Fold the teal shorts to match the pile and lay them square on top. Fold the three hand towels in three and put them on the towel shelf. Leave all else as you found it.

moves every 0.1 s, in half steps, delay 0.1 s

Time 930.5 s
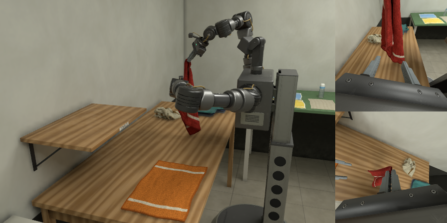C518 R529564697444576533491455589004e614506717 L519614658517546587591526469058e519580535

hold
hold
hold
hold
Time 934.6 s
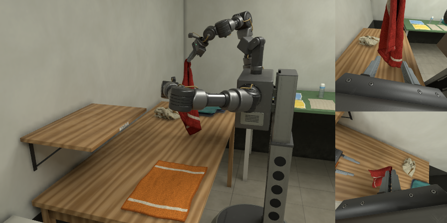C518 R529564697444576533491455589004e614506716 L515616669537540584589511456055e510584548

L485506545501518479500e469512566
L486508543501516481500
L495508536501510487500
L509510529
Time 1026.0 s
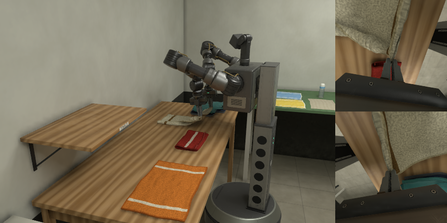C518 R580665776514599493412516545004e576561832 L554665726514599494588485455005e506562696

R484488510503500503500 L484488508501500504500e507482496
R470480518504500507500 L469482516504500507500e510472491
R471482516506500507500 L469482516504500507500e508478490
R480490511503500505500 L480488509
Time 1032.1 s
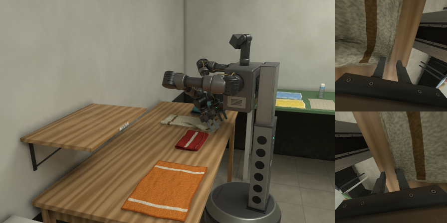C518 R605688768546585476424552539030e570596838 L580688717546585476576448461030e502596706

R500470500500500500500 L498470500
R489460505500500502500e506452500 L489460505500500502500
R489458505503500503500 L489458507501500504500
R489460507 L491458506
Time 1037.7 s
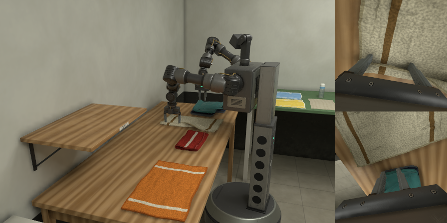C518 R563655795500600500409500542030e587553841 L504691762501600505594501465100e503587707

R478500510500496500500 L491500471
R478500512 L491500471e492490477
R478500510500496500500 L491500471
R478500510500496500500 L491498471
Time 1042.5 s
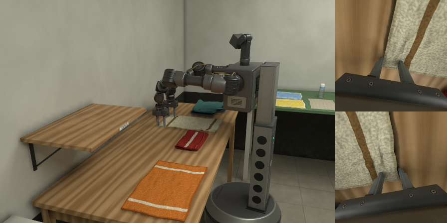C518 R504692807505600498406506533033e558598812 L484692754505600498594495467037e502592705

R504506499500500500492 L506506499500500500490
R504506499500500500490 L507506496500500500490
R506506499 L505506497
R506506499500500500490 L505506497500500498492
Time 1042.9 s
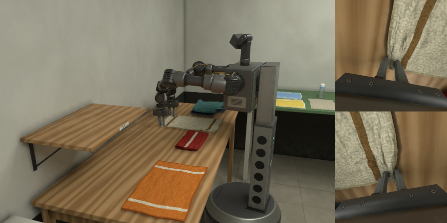C518 R505692807505600498406506533020e559597813 L485692753505600499594495467020e501592704

R506506499 L507506496
R504508499500500500496 L507506496498500499495
R506508499 L507506496
R508508498500500500495 L506508499500500500500
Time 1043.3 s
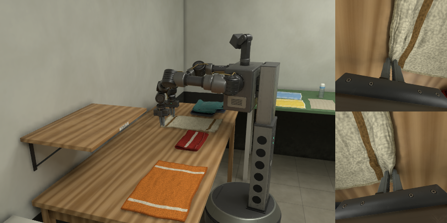C518 R506692806505600498406506533009e559597815 L486692753505600498594495467007e501592703

R508508498498500500495 L506508499
R507510496 L507508496
hold
hold
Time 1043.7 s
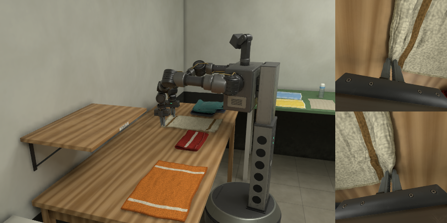C518 R507692806505600497406505533007e560596817 L487692753505600499594495467007e501592702

L502508500
R504506499 L502506500
R504494499500500498500 L504492499
R505480497 L505478497497500497500
R505468497500500498500 L503466497499500496495
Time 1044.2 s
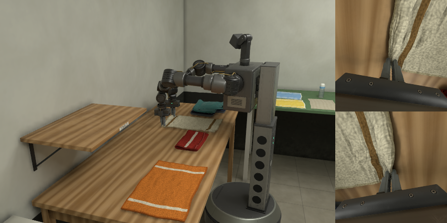C518 R507690806505600497406506533005e560594817 L488690752506600498594494467007e501591702

R507460496499500496500 L505460497
R511456495 L511456495499500496500
R517452494499500496500 L517452494
R525452494499500496500 L523452492497500497500
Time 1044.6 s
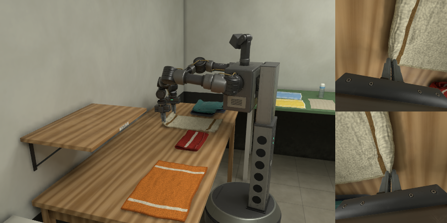C518 R510682805508600497406508533005e561588819 L490681751508600498594492467004e501585700

R531454490499500494500 L531454490497500495500
R536458489499500494500 L536458489
R538462486499500494500 L538464486499500494500
R542466487 L543468483499500494500e501472479
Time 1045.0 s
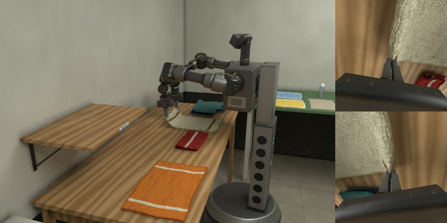C518 R517672802511599496406512533005e564580823 L497672749511599496594488467004e501579696

R546474484497500495500 L546472484499500494500
R550478485497500495500 L550478485499500494500
R552484485499500494500 L552484485499500494500
R553490482499500494500 L553490482499500494500
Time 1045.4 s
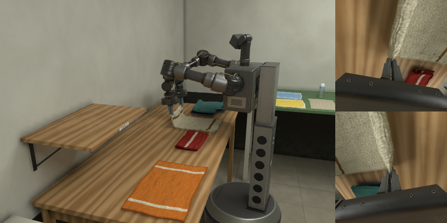C518 R526668800513599495407514533005e568576829 L506668746514599495593486467004e500575692

R553494480 L553494480497500495500
R553500482499500494500e515486519 L553500482497500495500
R553506482497500495500e512488514 L553508482
R549514483497500495500 L549514483499500494500
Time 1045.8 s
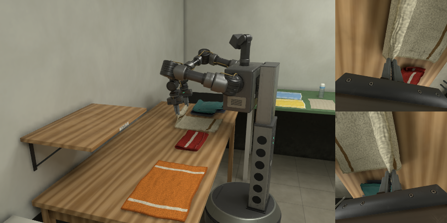C518 R537668796516598494407518533005e571574834 L517668742516599494593483467004e500576690

R547518484499500494500 L547518484
R546524484499500494500 L544524487499500494500
R542528485499500494500 L542528487499500494500
R536532489497500495500 L536532489499500494500
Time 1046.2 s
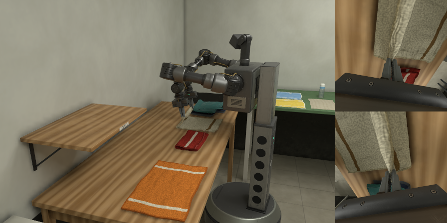C518 R546672793520598493408521533005e572577837 L526672739520598493592479468004e499580689

R532536490 L532536490499500494500e498522507
R527540491499500494500 L527540491499500494500e498526509
R520542491499500494500 L521542493499500494500
R513544495 L513544495
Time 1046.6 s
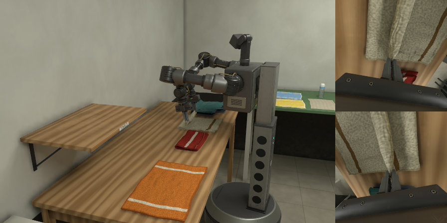C518 R552680791523597491409525532005e572584838 L532680738523597492591476468004e498586691

R509542496499500496500 L507542496499500496500
R504526499 L505526497
R502510500 L502510500
hold
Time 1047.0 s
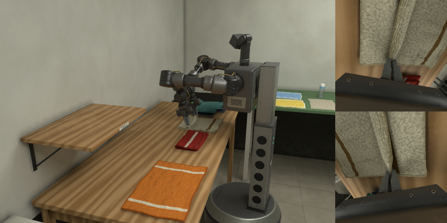C518 R553686790525596491409526532005e571588837 L533686737524597492591474468004e498591691

hold
hold
R504500499500500500510 L506500499500500500511
R510500498500500500525 L512500497500500500526
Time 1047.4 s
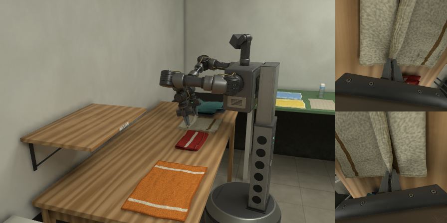C518 R553686790525597491409526532005e571588837 L533686737524597492591474468004e498591691

R514500497 L514500497
R512498497 L512500497
R507500496 L510500498
R505500497 L508500498
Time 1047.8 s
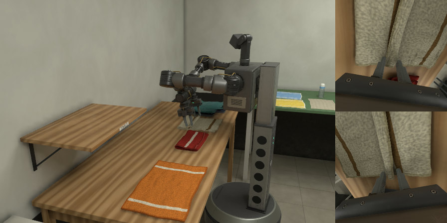C518 R555686790525597491409526532030e571588838 L536686736524597492591474468030e498591691

R511500495 L512500497
R521500495 L519500493
R527502491 L525502492
R525502492 L527502491
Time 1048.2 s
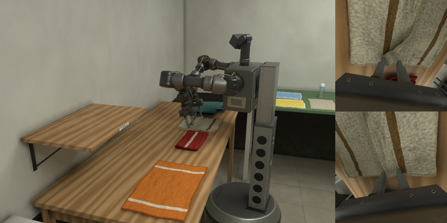C518 R559686788525597491409526532030e572589839 L539686735524597492591474468030e498592692

R525502492 L527502491
R525502492 L525502492
R527502491 L525502492
R525498492 L523496494
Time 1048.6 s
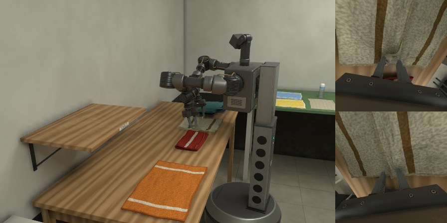C518 R564687787524597491409526532030e572590840 L544687734524597492591474468030e498593693

R516480496 L516478496
R502460500 L504460499
R496448501 L496450499
R497448503500500502505 L496448501498500500505e503452495
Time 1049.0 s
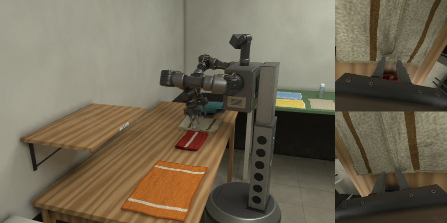C518 R565680786524597491409526532030e574585841 L545680733524597492591474468030e498588692

R503454505502500508500 L499454502502500508500e510450506
R507460511506500515510 L500460508504500516505
R510464514507500521500 L500464508507500521500
R509466512507500521500 L500466508507500519500
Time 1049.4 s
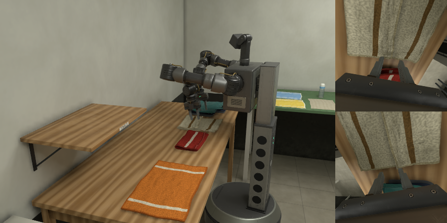C518 R567671789513599495407514533040e577577843 L545671735514599495593486467040e500579694

R508478508e514470505 L501478504505500513500
R503492503
hold
hold
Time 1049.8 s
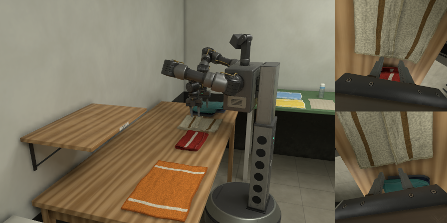C518 R567669789510599496406511533040e579573844 L545669735510599497594490467040e501575695

hold
B499500500
B491500500
B476500500
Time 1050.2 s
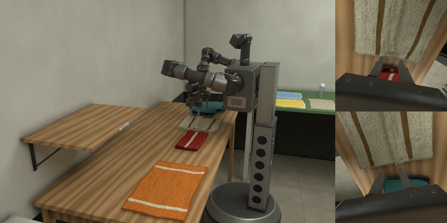C518 R568669789511599496406511533040e580573843 L547669734510599496594489467040e502575695

B460500501
B451500501
B448500502
R503498497500500502500 B454500501
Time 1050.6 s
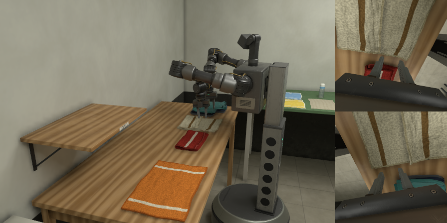C518 R585669780510599496406511533040e597573835 L563668725510599497594490467040e519575686

B467500501
B484500500
hold
hold
